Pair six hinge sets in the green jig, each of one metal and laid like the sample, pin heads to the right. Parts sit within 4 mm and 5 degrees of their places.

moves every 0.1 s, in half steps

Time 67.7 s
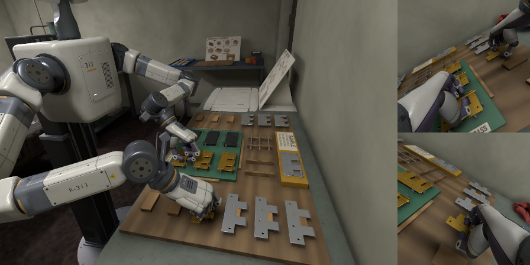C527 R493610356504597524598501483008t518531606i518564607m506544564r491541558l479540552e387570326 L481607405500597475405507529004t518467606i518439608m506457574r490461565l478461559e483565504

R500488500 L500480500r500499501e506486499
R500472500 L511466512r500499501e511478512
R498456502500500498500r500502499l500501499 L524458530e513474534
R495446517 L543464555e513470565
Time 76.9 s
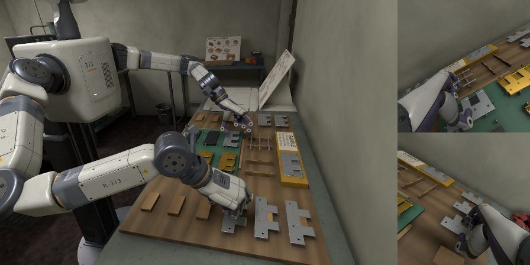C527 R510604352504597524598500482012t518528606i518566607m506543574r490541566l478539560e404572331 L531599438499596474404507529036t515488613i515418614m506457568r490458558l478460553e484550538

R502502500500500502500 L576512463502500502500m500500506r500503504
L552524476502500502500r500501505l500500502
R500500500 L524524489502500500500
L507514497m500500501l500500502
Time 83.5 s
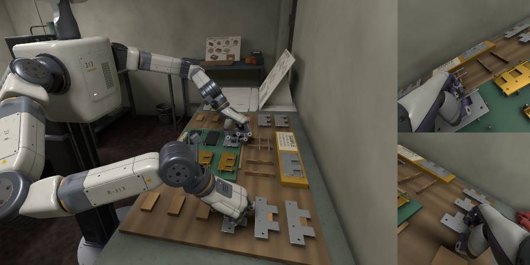C527 R511609351503597524598501482012t518528606i518567607m506543567r490540560l479540554e405574332 L530607434499597475405507530004t518467607i518439608m507456571r490460563l478460556e484554534

Rm500500497l500501498 Lm499500502r500500502
R500498500m500501498l500501498 L500498500
R500490500t500507498i500493498m500501498r499501498 L500492498r500500502l500500501
R500476502m500501499l500501499 L500482500
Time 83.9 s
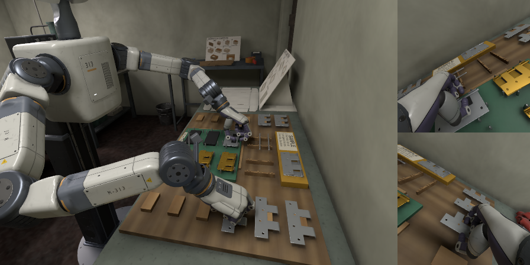C527 R511609351503597524598501482013t518528606i518567608m506544563r490542557l478541552e405574332 L530606434499597475405507530003t518466607i518439608m506457574r490459565l478460558e484554534

R502452508500500498500i501493497 L505470507m500500501
R502436522 L512462518l501501501
R504440554t500508497i501492497r500501500 L525466536e497472529
R509460586502500498500i501492496 L539476552e493474538
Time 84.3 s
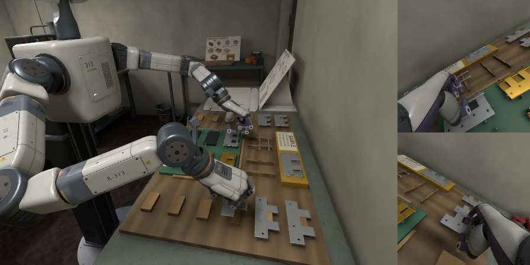C527 R512600354504597524598500482013t517528607i517567608m506545563r490542556l478542551e407571332 L531601436499597475405507530003t518466607i518439608m506457574r490459566l479461559e484550537

R511482608 L547490564e488482543
R513492611 L547496566e487492537
R512498612500500498500 L547500564e486490535
R512498612 L547500564e488490531
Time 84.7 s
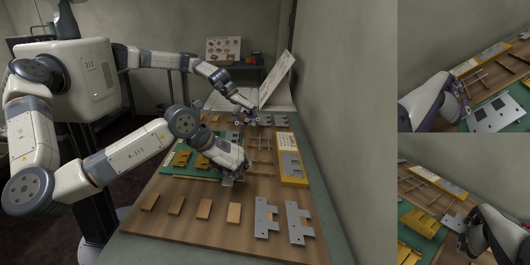C527 R515596377505597525598499482013t517528607i517567608m506545563r490543556l478542551e415575338 L541598450499597475405507530003t518466607i518439608m506457574r490459566l479461560e482547544

R510498612502500498500 L547500564e488488531
R512498612502498498500 L547500564
R512500612502498498500 L547500562
R512498612502500498500 L547500562
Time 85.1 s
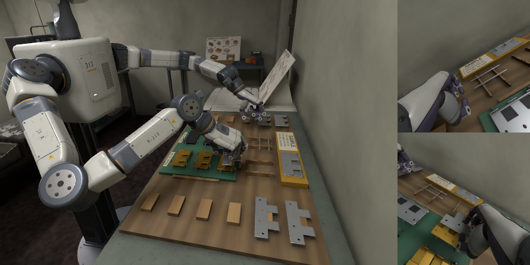C527 R517596399507597525598498482013t517528607i517567608m506545563r490543556l478542551e424580348 L551598462499597475405507530003t518466607i518439608m506457574r490459566l479461560e480545550

R512498612 L545500563
R511498610499500496500 L545500565
R511498610e547506566 L547500564
R509498610e544504569 L547502562
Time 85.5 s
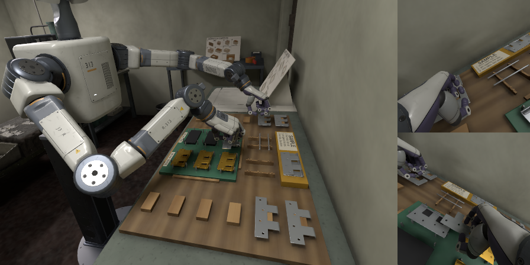C527 R519596421509596525598496482013t517528607i517567608m506545563r490543556l478542551e434582361 L560598475499597475405507530003t518466607i518439608m506457574r490459566l479461560e478545552

R510502604502500498500e540502570 L544506559
R508508596 L539514554
R507518566 L525520536
R503524534500500498500 L511524516
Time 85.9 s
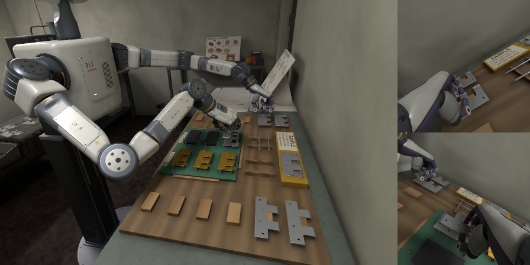C527 R521597440510596526598495482013t517528607i517567608m506545563r490543556l478542551e441583373 L567601485499597475405507530003t518466607i518439608m506457574r490459566l479461560e478546552

R500522510 L502516502
hold
hold
hold
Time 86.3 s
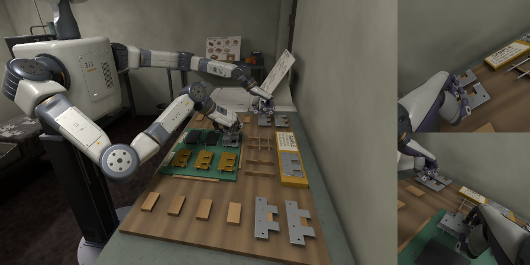C527 R521600441510596526598494482013t517528607i517567608m506545563r490543556l478542551e440584374 L568603485499597475405507530003t518466607i518439608m506457574r490459566l479461560e478547552

hold
R503506506502502500500 L502506500500498500500t499512500i499488500
R504512511502502502500 L504510499t497520505i497478506
R502518512 L504514499t496518506
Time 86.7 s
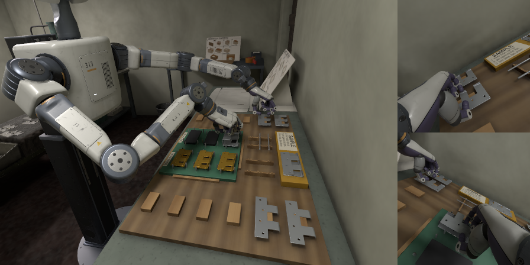C527 R522601442510596526598494481013t517528607i517567608m506545563r490543556l478542551e440585375 L568603485499597475405507529012t517472607i517433608m506457574r490459566l479461560e478547552

R501516506 L502514502t498513505
R500516500 L500516502
R500514498 L500518500
R500514498 L500516500t500501500
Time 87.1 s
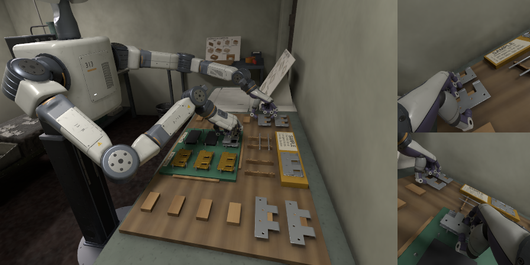C527 R522604443510596527598495481013t517528607i517567608m506545563r490543556l478542551e439586376 L568606485499597475405507529037t515489613i515418614m506457575r490459566l479461560e478549551

R500512500 L500514500
R500508500
hold
L500500500
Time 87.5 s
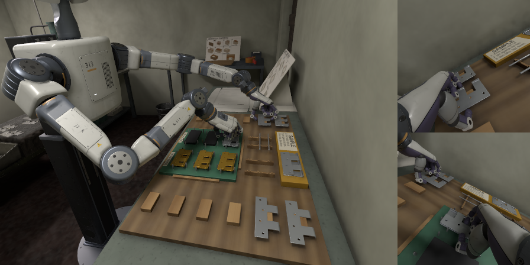C527 R522606443510596527598495481013t517528607i517567608m506545563r490543556l478542551e439587376 L568609485499597475405507529037t515489613i515417614m506457575r490459566l479461560e478550550

hold
hold
Rt500505498i501496498 Lt501494494i501505494
Rt499500500i500499500
Rt500498500i500502500 Li501504495
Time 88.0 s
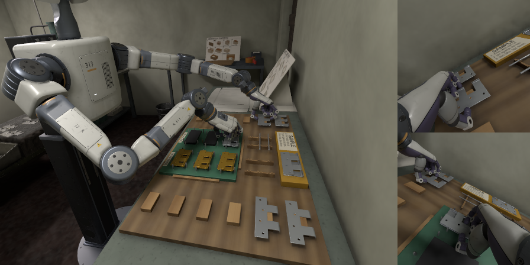C527 R522606443510596527598495481013t517528607i517567608m506545563r490543556l478542551e439587376 L569609485499597475405507529031t516485609i516421609m506457575r490459566l479461560e478550550

Rt500497500i500503500 Lt500500503i500500503m500500499r500500499
Rm500500501 Lt500498504i500503503m500500497r500500497l500499498
Rm500499505r500498504l500500503 Lt500498503l500500497
R500494500m500500506r500499504l501498505 L500498500t500497499i500503499m500500497r500500497
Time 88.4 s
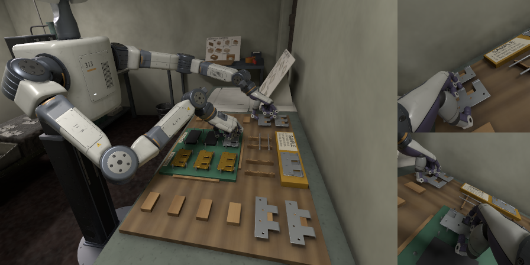C527 R522606443510596527598495481017t517525607i517570608m506544564r490542557l478542552e439587376 L569608485500597475405507529030t516484611i516422612m506457572r490459564l479461558e478550550

R500484500m500500506r500498507l501497504 L500492500500500500500i500503498m500500497r500500497l500500498e501488504
R502470489m500500506l501498504 L498474498m500500497l500499498
R504460467m500499505r500499505l500499504 L495450497t500497499i501503499m500500497r500500497l501499498
R506462436r500500502l500500503 L479438488t500496499i501504499m500500497l501499498
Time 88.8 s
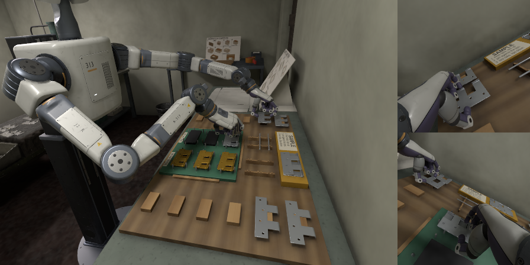C527 R522601440510596526598495481017t517525607i517570608m506544573r490540564l479539558e440585374 L568604485500597475405507529030t516484610i516422610m506457569r490459561l479460555e478547552

R507478409500500502500r500500502e486480438 L456446472t500495499i501505499m501500497r500500497l500499498
R509494390m500500501 L435462458m501500497l500500498
R510500384498500502500 L425482449r499499498l500500498
R510502386 L421494448m500499498r499499498l500499498
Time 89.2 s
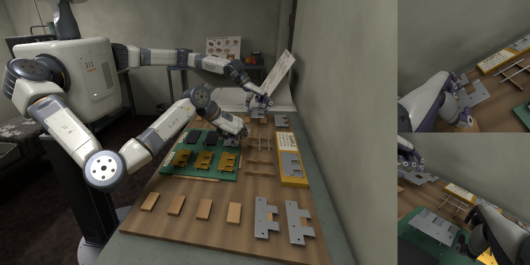C527 R524598421509596526598496481017t517525607i517570608m506543574r490540566l478539559e435582362 L557596478500597475405508529030t516484610i516422610m507457565r490459558l479460553e476543557

R510504386498500502500 L419500449
R510502386 L421500450m500499498r500499499e494498509
R510502384498500502500 L421500448498500502500
R510502384498500502500 L421500448
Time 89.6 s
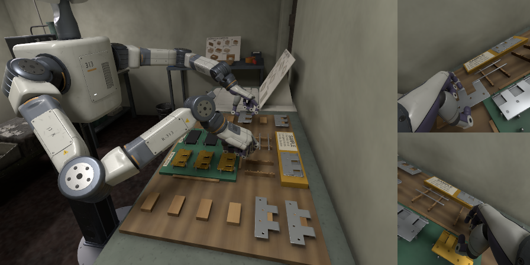C527 R525598401508596526598497481017t517525607i517570608m506543574r490540566l478539559e429579351 L543596469500597475405508529031t516484610i516422610m507455563r490458557l478458551e475544559

R508502386 L421500448r500499499
R511500388500500502500 L421500448
R511502388498500502500 L421500448
R510502386498500502500e485472466 L421500448
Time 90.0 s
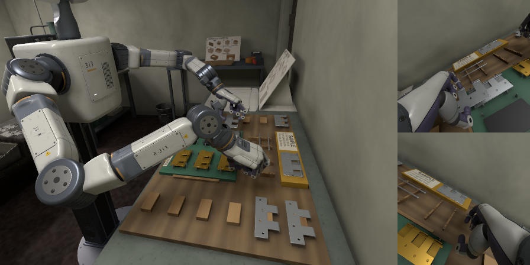C527 R527599379506597525598499482017t517525607i517570608m506543574r490540566l478539559e424575343 L528596459500597474404507529031t516484610i516422610m507455563r490457556l478458551e475546557

R510502386498500502500 L421500448e515508473
R509502388 L421504450
R510508394498500502500 L426506453
R506516417 L442516462
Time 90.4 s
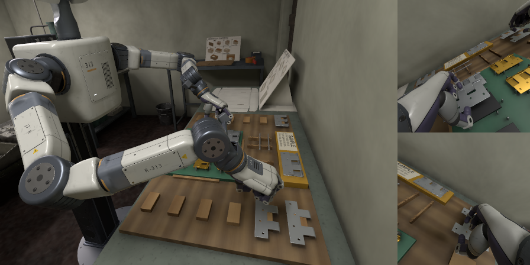C527 R529600354504597524598501482017t517525607i517570608m506543574r490540566l478539559e422570339 L510596448500597474404507529031t516484610i516422610m507455563r490457556l478458551e478549552

R505524450 L467524478
R502526479 L488524492
hold
R500504500
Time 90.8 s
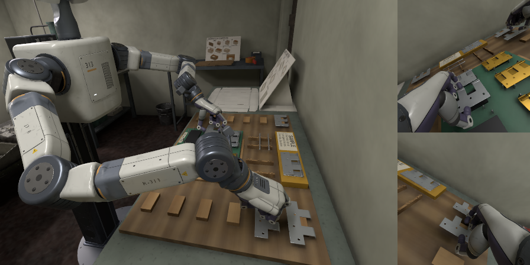C527 R530604347504597524598501482017t517525607i517570608m506543574r490540566l478539559e422570339 L506600445499597474404507529031t516484610i516422610m507455563r490457556l478458551e478552549

hold
L500500500
L500502500
L500510502498500500500
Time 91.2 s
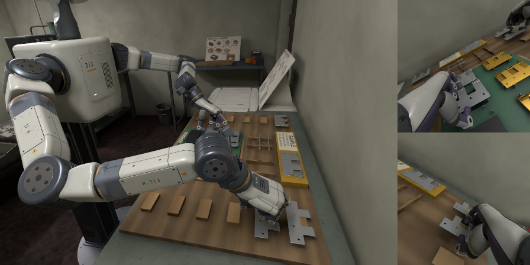C527 R529604347504597524598501482017t517525607i517570608m506543574r490540566l478539559e422570339 L506600445499597474405507529031t516484610i516422610m507455563r490457556l478458551e478552549

L499518504496500501500
L499524504496500501500
L500522502
L500518498
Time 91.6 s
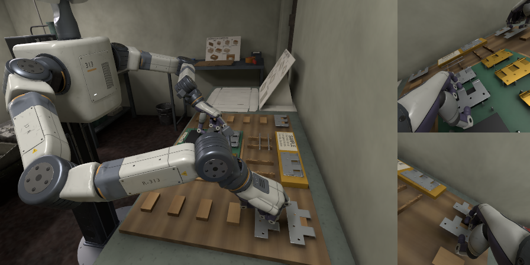C527 R529604347504597524598501482017t517525607i517570608m506543574r490540566l478539559e422570339 L506604446499596472404507529031t516484610i516422610m507455563r490457556l478458551e477555550

L500512498
L500506498
L500502500
hold
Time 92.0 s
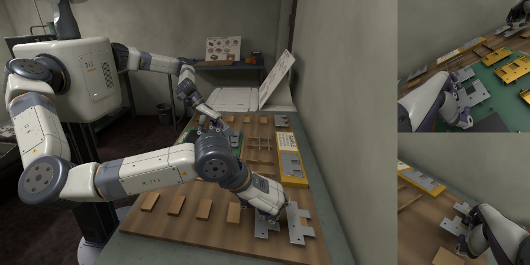C527 R529604347504597524598501482017t517525607i517570608m506543574r490540566l478539559e422570339 L506606446499596472404507529031t516484610i516422610m507455563r490457556l478458551e477556550

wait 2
Lt500496499i500504499
Lt500499500i500501500
Lt500501502i500499502
Lt499501503i500498504
Li500498503
Lt499501502
hold
L500492500e504488501
L504480499
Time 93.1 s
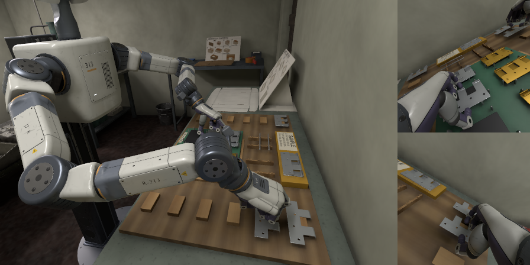C527 R529604347504597524598501482017t517525607i517570608m506543574r490540566l478539559e422570339 L506606446499596472404507529034t515486614i516420614m507455563r490457556l478458551e477555550

L519464494t501500500
L540460486t501501500i500499501m500501505r500500503l500501501
L567470477t500502500i499498501m500502507r500501504l500502505
L588486469502500498500i499498500m499501509r500502507l500501504
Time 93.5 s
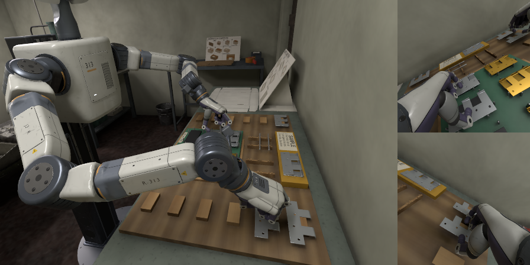C527 R529604347504597524598501482017t517525607i517570608m506543574r490540566l478539559e422570339 L513599443499596472404507529034t515487614i516419615m507457567r490458558l478460553e480551547

L599496464t500502500m499500506r500501504l500501503e525488450
L601500464502500498500m500499504r500499503l500500502e524488446
L601500466502500498500r500500502e523490442
L597504467m500500502l501500502e521496439
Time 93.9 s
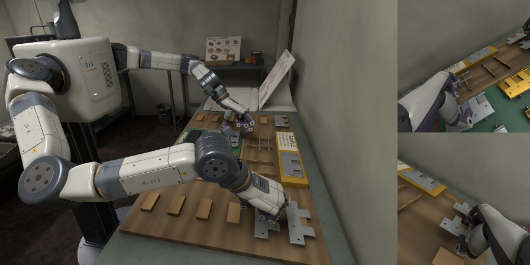C527 R529604347504597524598501482017t517525607i517570608m506543574r490540566l478539559e422570339 L532598436500596474405508529037t515489614i515418614m506456573r490458563l478460557e484549536

L594506470e518498437
L584512471502500498500r500500502l501500502e514502438
L557522481r500500502e508506456
L531528490r500501501e503510473
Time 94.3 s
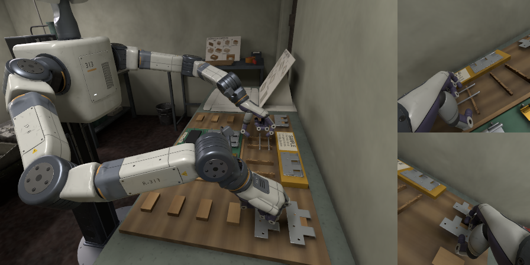C527 R530604347504597524598501482017t517525607i517570608m506543574r490540566l478539559e422570339 L548601431500597475405508530037t515489614i515418614m506457574r490459566l479460559e487549525

L510522498l500501501
hold
L500502500500500498500
hold
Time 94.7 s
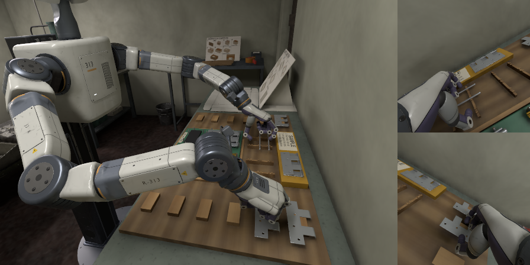C527 R530604347504597524598501482017t517525607i517570608m506543574r490540566l478539559e422570339 L550603430501597474405509529037t515489614i515418614m506457574r490460566l479461560e487550524

hold
L500502500t501489493i502511494
L500506500
L500508500t501490494i501510495
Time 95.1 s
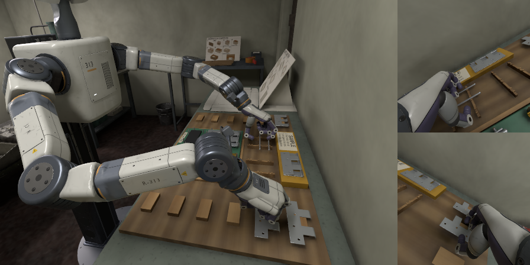C527 R529604347504597524598501482017t517525607i517570608m506543574r490540566l478539559e422570339 L550604430501597474405509529024t516481609i516426609m506457574r490460566l479461560e487550523

L498508500t501495498i501509499
L500508500t501492499i501512499
L500512500i501511500
L500514500t501492500i501506500
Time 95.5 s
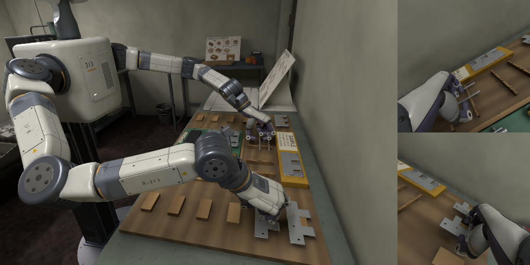C527 R529604347504597524598501482017t517525607i517570608m506543574r490540566l478539559e422570339 L550606430501597474405509530010t517472606i518439608m506457574r490460566l479461560e487551523

L500516500t501493500
L500516500t500499500i500502499
L500514500t500503499i501504498m500500498r500500499l500499499
L500508500t500499500i500501500m500499500r500500501l500499500
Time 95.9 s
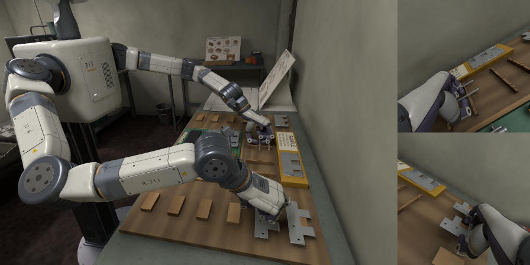C527 R529604347504597524598501482017t517525607i517570608m506543574r490540566l478539559e422570339 L550608430501597474405509530003t517467606i518441608m506457574r490460566l479461560e487553523

Lt500497500
Lm500500501r500500501
Lt500500499i500501499l500501500
Lt500498498i500504498m500500498r500499498l501500498
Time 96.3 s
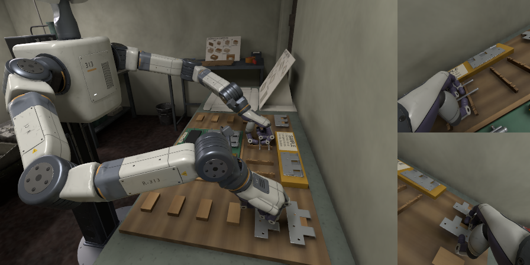C527 R529604347504597524598501482017t517525607i517570608m506543574r490540566l478539559e422570339 L550609430501597474405509529002t517466606i518442607m506457574r490460566l478461560e487553523

Lt500496500i500505500m500500501r500500499l501500500
Lm500500501
Lt500497501i500504501m500500501r500500501
Lt500498501
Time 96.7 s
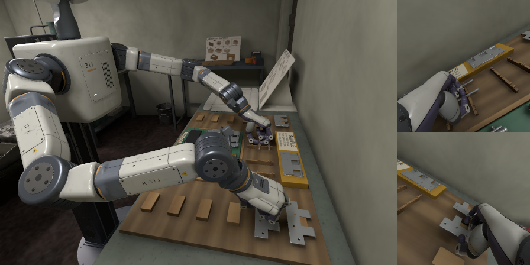C527 R529604347504597524598501482017t517525607i517570608m506543574r490540566l478539559e422570339 L550609430501597474405509529000t518462606i519447608m506457574r490460566l479461559e487553523

Lt500497500i500501500
Lt500501500
Lt501499498i501503498m500500499r500500499l500500499
Lt500496497i501506497m500500497r500500497l500500497
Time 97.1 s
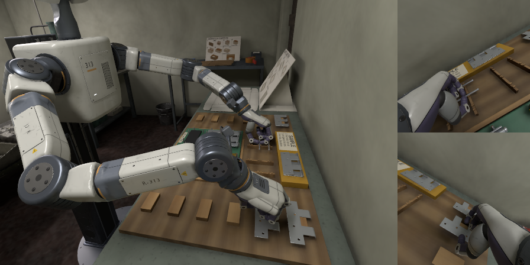C527 R530604347504597524598501482017t517525607i517570608m506543574r490540566l478539559e422570339 L550609430501597474405509529000t518462606i519447608m506457573r490460566l479460559e487553523

L500496500
L500484500m500500497r500500497
L496466501m500500497r500500497l500500498
L490446502m500500497l501500498
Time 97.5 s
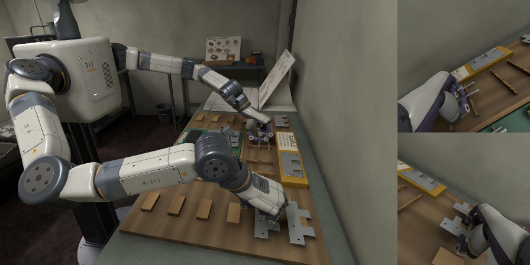C527 R530604347504597524598501482017t517525607i517570608m506543574r490540566l478539559e422570339 L549605430501597474405509529000t517462606i519448608m507456569r490460562l479460556e487552523

L471442508m500500497r500500497l501499498e503470526
L443450511m500500497r500500497l500499498e496474544
L416468518e491486551
L402486521500500502500m500500497r500499497l500500498e486498554
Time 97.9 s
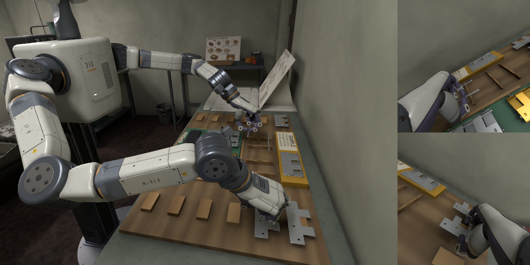C527 R530604347504597524598501482017t517525607i517570608m506543574r490540566l478539559e422570339 L537596433502597474405509529000t517462606i519448608m507456566r491460559l479459554e486547531

L400498521e485504548
L400502521t501495498m500499497l500499498e485506540
L402504521500502502500e485508538
L408510520r499499499e486510531
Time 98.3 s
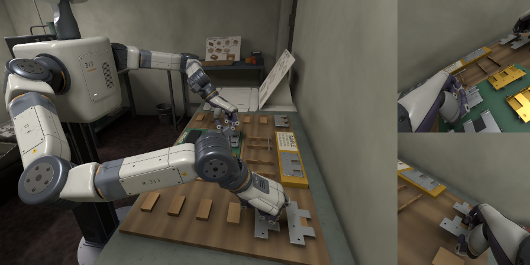C527 R530604347504597524598501482017t517525607i517570608m506543574r490540566l478539559e422570339 L520596437501597474405509529000t518462607i519448609m507456563r491459557l478459552e483548540

L428518516
L457524508
L482524501
L496514501500500502500
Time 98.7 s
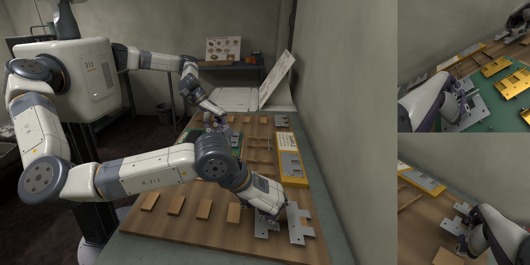C527 R530604347504597524598501482017t517525607i517570608m506543574r490540566l478539559e422570339 L510600439500597474405508530000t518462607i519448609m507455563r490458556l478458551e482551543

hold
L500502500
hold
hold
L500500500
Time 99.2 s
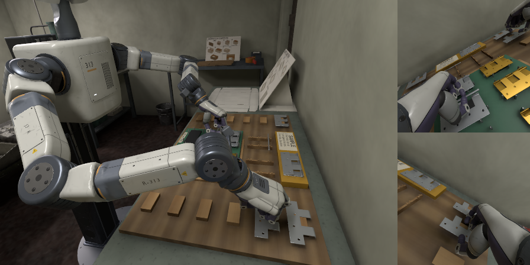C527 R530604347504597524598501482017t517525607i517570608m506543574r490540566l478539559e422570339 L510601439500597474405508530000t518462607i519448609m507455563r490458556l478458551e481552543

R500504500 L496508501
R500512500 L491524504
R500520500 L489534504
R500524500500498500500 L493530503
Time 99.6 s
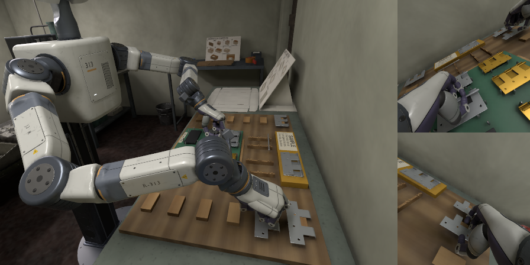C527 R530606347504597524598501482017t517525607i517570608m506543574r490540566l478539559e422571339 L508605440500597474405508530000t518462607i519448609m507455563r490458556l478458551e481554543

R500522498 L502518500
R500518498 L515508495502500500500
R500512500 L517502495
hold
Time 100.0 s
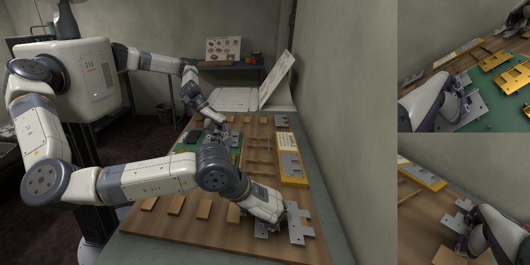C527 R529609347504597524599501483017t517525607i517570608m506543574r490540566l478539559e422572340 L510607439500597475405507530000t518462607i519448608m507455563r490458556l478458551e481555542

hold
hold
Ri499500500 L502500500
hold
R500500500t500501499i500499500 Lt500498499i500502499r500499500
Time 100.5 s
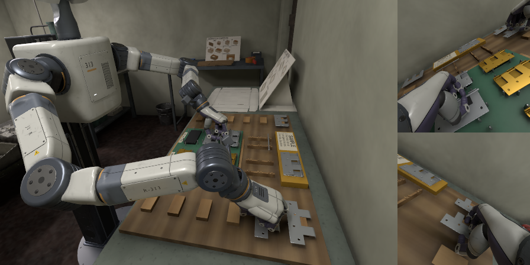C527 R529609347504597524599501483017t517525607i517569607m506543574r490540566l478539559e422572340 L511607439500597475405507530000t518462607i519448608m507455563r490458556l478458551e481555542

Rt500504498i500496499m500500498r500500499l501500499 Lt500499500i500499500r500500499
Rt501507498i501494498m500500497r500500497l501500497 L500500500t500502500i500498500r500501500
R500498500t501508498i501493498m500500497 Lt500505500i499495500r500501500
Ri501494498m500500497r500500497 Lt500507500i499492500m500501503r500501502l500501501
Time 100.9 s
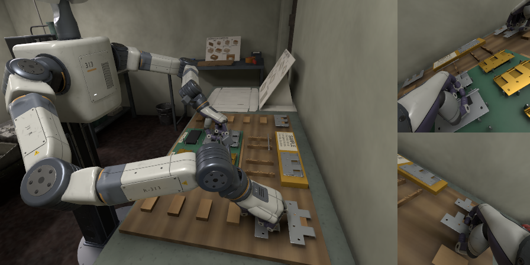C527 R529609347503597524599501483013t517527606i517567607m506543572r490540563l479539557e422572340 L511607439500597475405507530000t518464607i519446608m507455563r490459556l478458551e481555542

Rm500500497r500500497l501500498 Lt500503500m500501506r500501503l500501504
R500494500t500507497i501493497m500500497l501501498 L500496500r500501507l500501503
R500484500i501492497m500500497r500500497l500501498 L500486500m500500506l501501505
R499464504m500500497r500501497l500500498 L507472503m500500506l501501504
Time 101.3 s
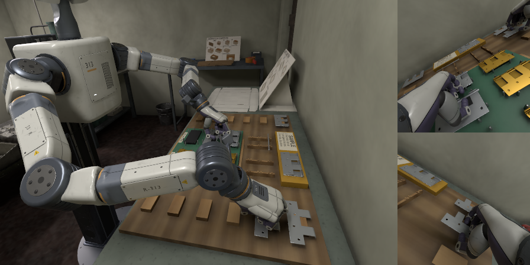C527 R529608347503597524599501483012t518528606i517567607m506543568r490540561l479540555e422571339 L511606439500597475405507530004t518467607i518439608m507457569r490460562l478460555e481555542

R496444511 L518460511m500500502r500500502l501501504e504470511
R490438534t500508497m500500497r500501497l500501498 L537462521m500500502r500500502l500500502e501466518
R480450567 L560472535m500500502r500500502e497470525
R474472597502500498500 L576488544l500500501e493480526
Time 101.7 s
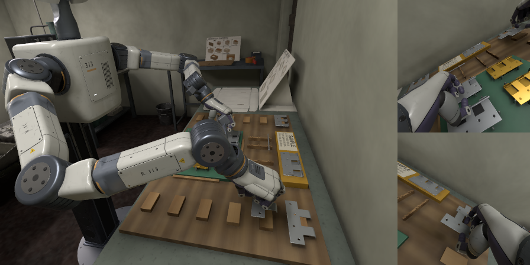C527 R528598353504597524598500483012t517528606i517567608m506544565r490541557l479541552e421569338 L517599443500597475405507530004t518467607i518439608m507457573r490460565l479461559e481549545

R470490608m500501498r500501499l500501499 L580496546e492484524
R470496610502500498500 L582498545
R468498610 L582500545
R469498612502500498500m500501500r499501499 L582500547
